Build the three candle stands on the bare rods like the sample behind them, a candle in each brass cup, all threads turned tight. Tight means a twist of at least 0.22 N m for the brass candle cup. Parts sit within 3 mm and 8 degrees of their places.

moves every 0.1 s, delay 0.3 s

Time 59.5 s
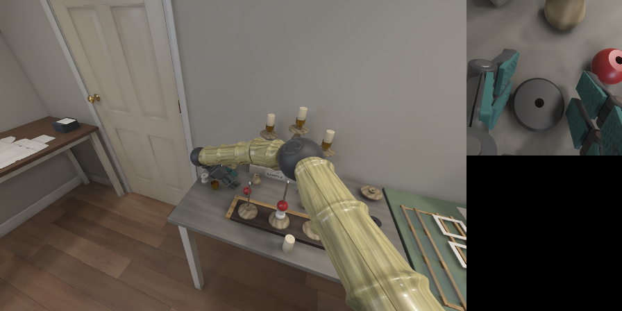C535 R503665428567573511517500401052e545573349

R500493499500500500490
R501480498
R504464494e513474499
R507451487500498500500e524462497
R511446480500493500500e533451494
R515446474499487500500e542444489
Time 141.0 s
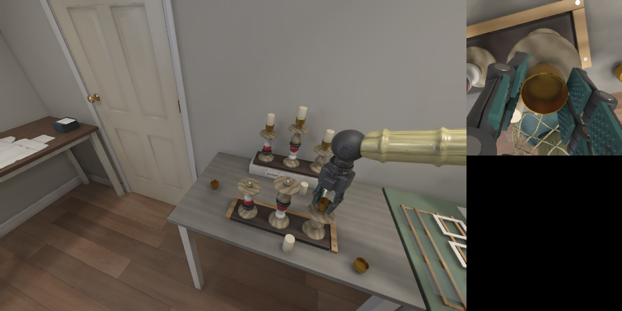C535 R581626358500600500546500411040e660526279

R499501499500554500500e493487500
R499501499500553500500
R499501499500553500500e491485500
R499501499500552500500
R500501499500541500500e492488500
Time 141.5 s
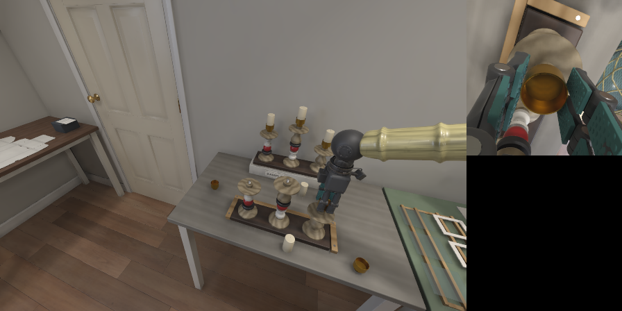C535 R581626358500600500453500412040e656519279

R500501499500527500500
R500501499500520500500
R499501499500519500500e496494501
R499501500500519500500
R500501500500518500500
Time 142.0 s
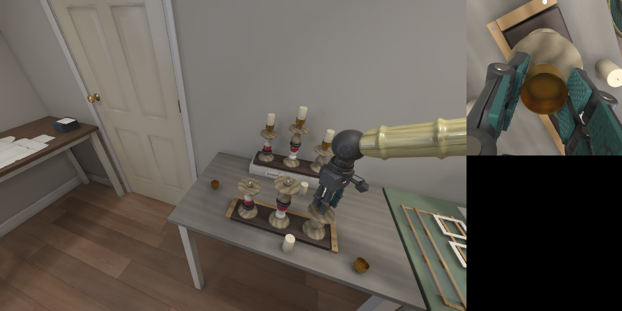C535 R581626358500600500410500457040e652513279

R500501499500524500500e494492500
R500501499500539500500e490487500
R500501499500551500500
R500501499500555500500e481478502
R500501500500555500500e481479502
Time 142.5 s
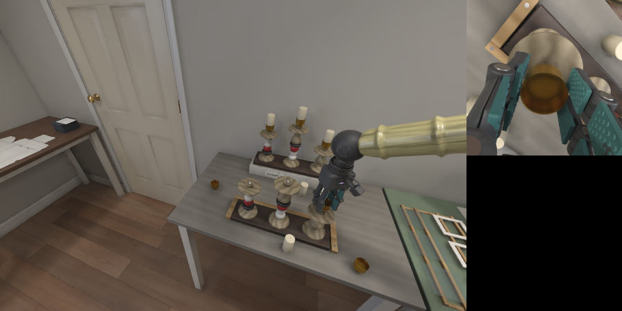C535 R581626358500600500400500497040e649510279

R500501499500556500500
R500501499501557500500e472474502
R500501499500557500500
R500501499500557500500e466474504
R500501499500558500500e462473505
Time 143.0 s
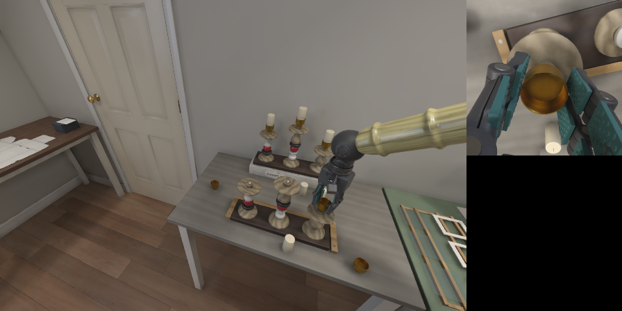C535 R581626358500600500455500589040e636495280

R500501499500558500500e458474506
R500501499500558499500e455475507
R500501499499554499500
R500500499499544500500
R500501499499535500500e454483508
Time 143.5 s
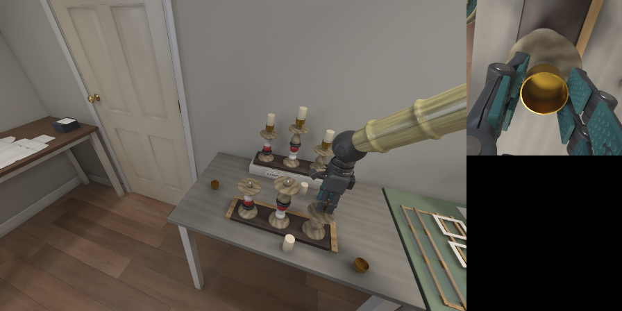C535 R581626358499600501548500588040e621484282

R500501499499531499500e440481511
R500501499500524499523e443485510
R500501499500512499500
R501500499500504499500
hold
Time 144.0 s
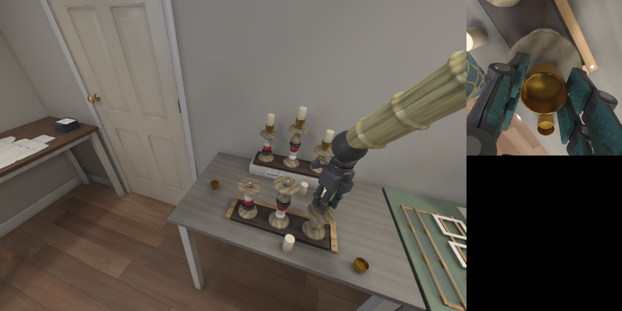C535 R581626358499600500594501534040e596474286

hold
R498500501
hold
hold
hold
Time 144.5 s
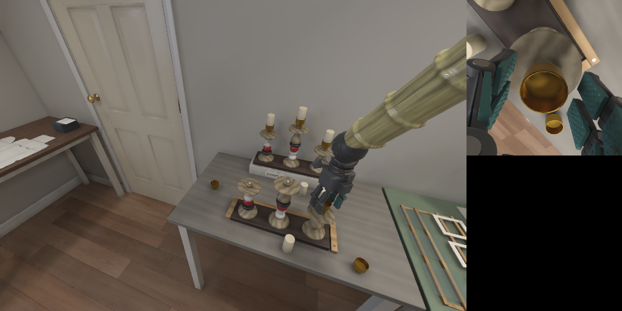C535 R581626358500600500596500528063e588472287

R500500499500475500500
R500500499500450500500e540510494
R501500500500441500500e550515493
R501500500500441500500e551518493
R499499501500441500500e550521493
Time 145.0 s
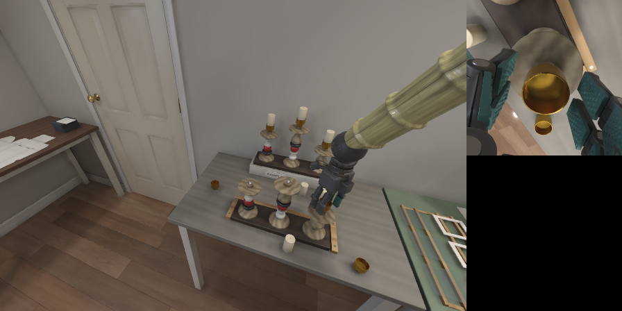C535 R581626358500600500586500551063e591472286

R498500500500441500500e549525493
R500500500500441500500e547527494
R500500500500441500500e544528495
R500500500500441500500e540528496
R499500500500441500500e536529496
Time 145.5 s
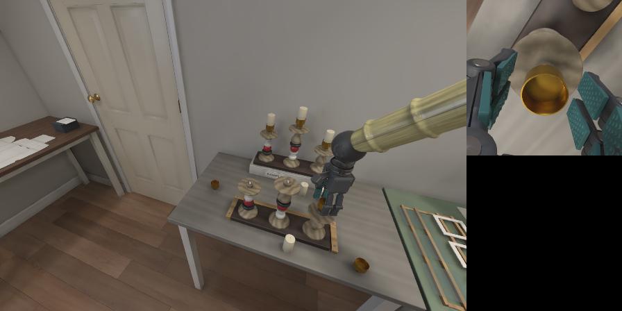C535 R581626358500600500492500600063e617482283

R499500500500442500500e532528497
R499500500500443500500e528527498
R499500500500444500500e525526498
R499500500500446500500
R500500500500446500500e519523498
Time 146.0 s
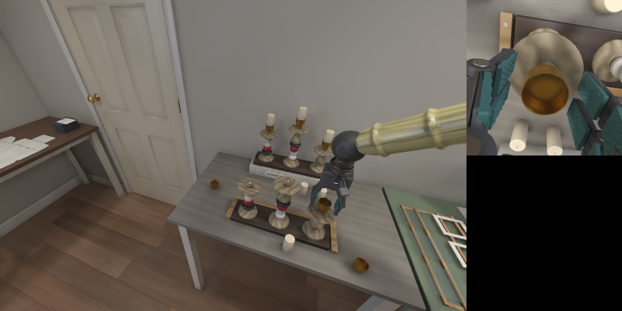C535 R581626358500600500408500538063e638497280

R500500500500446500500
R500500500500445500500e516521499
R499500500500446500500e515520500
R499500500500446500500e513519500
R499500500500447500500
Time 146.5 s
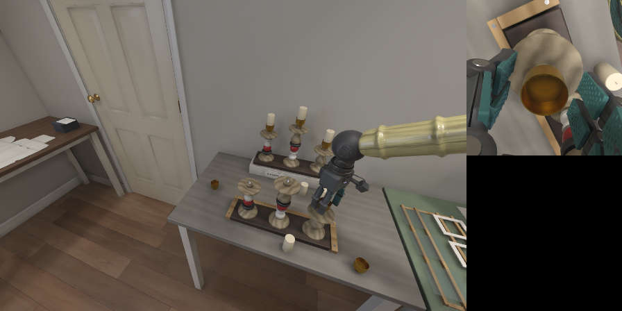C535 R581626358500600500426499433063e651512279

R499500500500448499500e510516500
R499500500501449500500
R500501500500448500500e509515499
R500500500500448500500
R499500500500449500500e507513500
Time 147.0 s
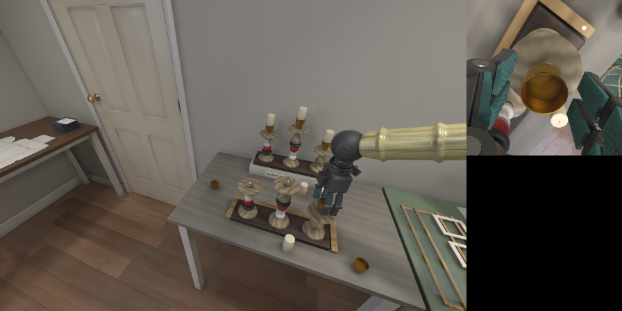C535 R580626358500600500505500400063e656519279

R499500500500448500500
R500500500500448500500e507513500
R500500500500449500486
R499500500500448500500e506512499
R499500499500448500500
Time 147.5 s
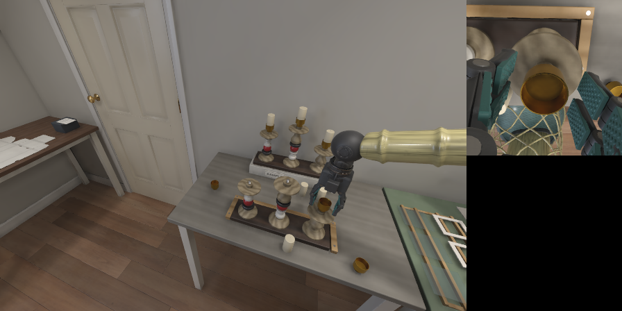C535 R581626358500600500586500448063e660527279

R500500500500448500500e505512500
R500499500500448500500
R499500500500460500500e504508500
R499500500500480500500
hold
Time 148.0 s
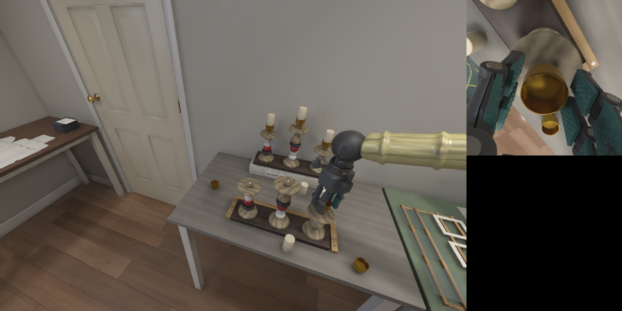C535 R581627358500600500587500550049e663534279

hold
hold
R499500500500522500460
R499499500500543500460e497491499
R499499500500551500460e496492500
R500500500500552500500
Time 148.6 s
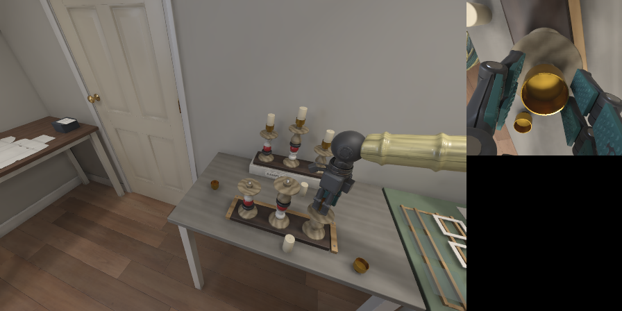C535 R581627358500600500579500561049e663534279

R500500500500553500500e495489500
R499499500500552500460
R499499500500552500500e495489500
R499499500500553500500
R499499500500552500500e494489501
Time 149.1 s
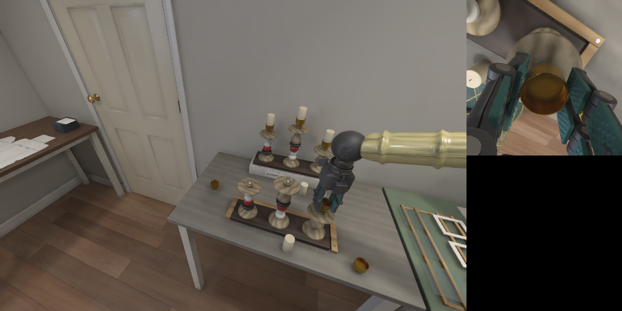C535 R581627358500600500596500471039e661528279

R499499500500552500500
R500499500500552500500e492487500
R500499500500552500500
R500499500500552500500e491486500
R499499500500552500500
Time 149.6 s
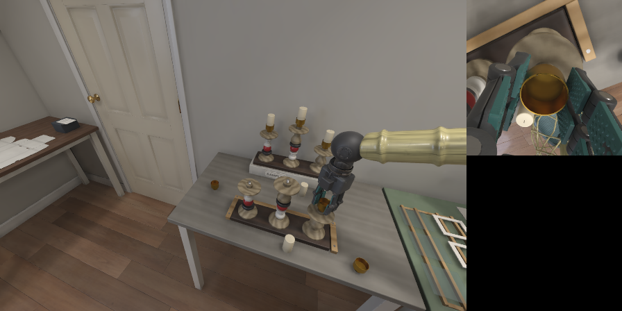C535 R580627358500600500539500408039e658523279

R499499499500552500500e490485501
R499499499500552500500
R499499499500553500500e487482501
R499499499500554500500
R499499499500554500500e484480501
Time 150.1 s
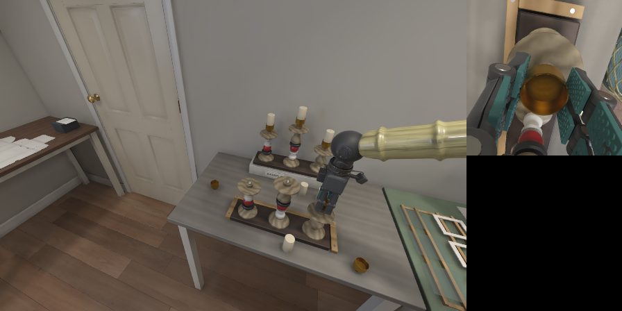C535 R580627358500600500445500416039e653515279

R499499499500554500500
R499499499500556500500e480478502
R499499499500556500500
R499499500500557501500e474475502
R499499500500557501500e471475503
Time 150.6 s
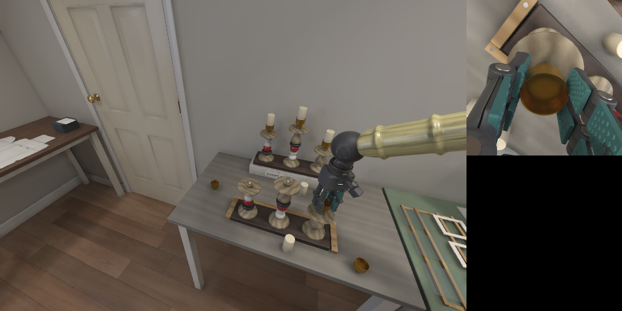C535 R580627358500600500401500512039e642502280

R499499500500558500500e468474503
R499499500500559500500
R499500500500559500500e460472504
R499500500500559500500e456474505
R499500500500560499500e452475506
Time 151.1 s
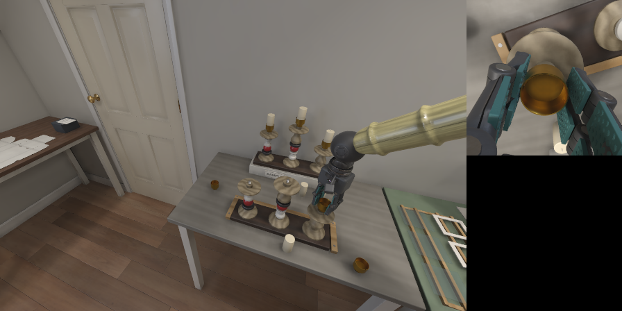C535 R580627358500600500463500593039e625488282

R499500500500560499500
R499500500500552499500e454481507
R499500500500535499500
R499500500500519499500
R499500500500512499500
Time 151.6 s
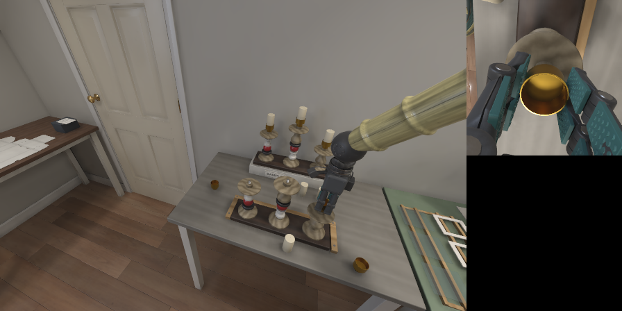C535 R580627358499600500567500574039e601476285

R499500500500511500500
R499500500500512500500e491497501
R499500500500512500500
R499500500500512500500
R499500500500512499500
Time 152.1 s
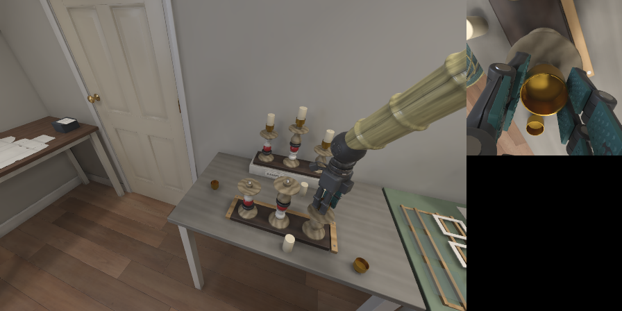C535 R580627358500600500588500547039e594474286

R499500500500512499510e478495503
R499500500500491500500
R499500500500462500500
R501500500500445500500
R502500500500440499500e546514493
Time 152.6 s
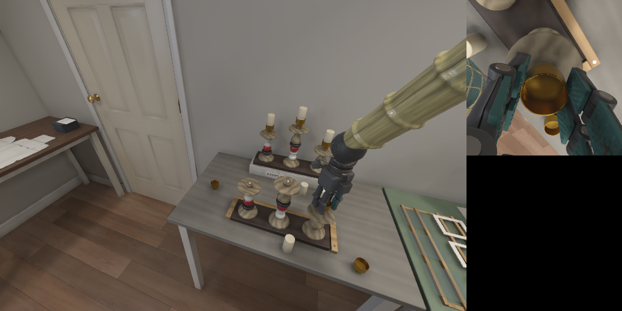C535 R580627358500600500596500529042e589472287

R500499500500440499500
R499500500500441500500e550521493
R500500500500440500500
R501500500500441500500e547527493
R499500500500441500500
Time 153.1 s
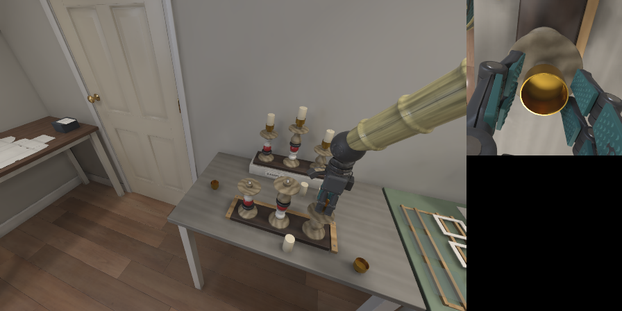C535 R580627358501600500525500597049e613480284

R499500500500441500500e541529495
R499500500499442500500
R500500500499443500500e532528497
R500500500500444500500
R500500499500445500500e525525497
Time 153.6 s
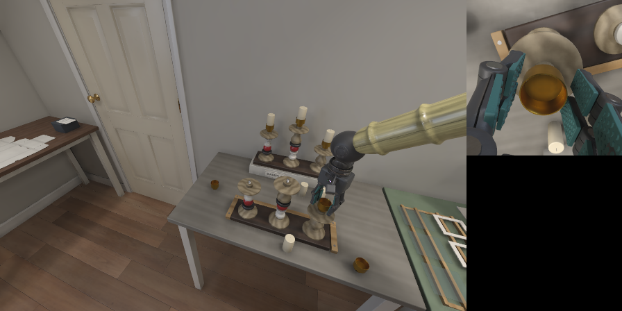C535 R580627358500600500424500564049e635495281

R499500500500446500500
R499500500500447500500e520523498
R499500500500446500500
R500500500500446500500e515520499
R500500500500446500500
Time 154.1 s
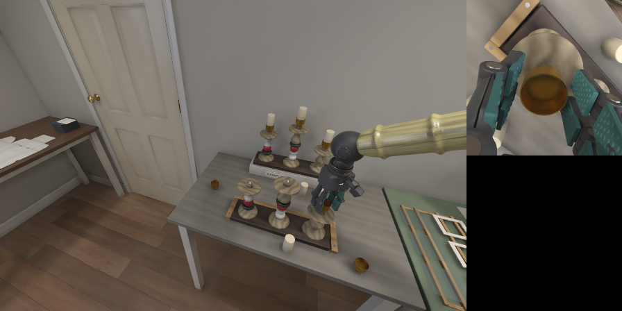C535 R580627358500600500406500467049e648508280

R499500500500447500500e513519499
R499500500500448500500
R500500500500448500500e511517500
R500500500500448500500
R500500500500448500500e509515499
